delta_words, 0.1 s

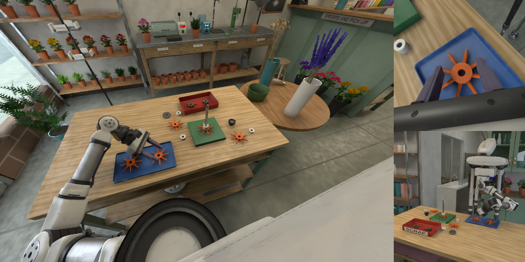R -182 518 327, 70 71 -9, -12 -1 -99, 55. Base. Camera 559, 0 75 66, 100 0 0

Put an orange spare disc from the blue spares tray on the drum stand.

R down 13 tipaway 0 B500500500
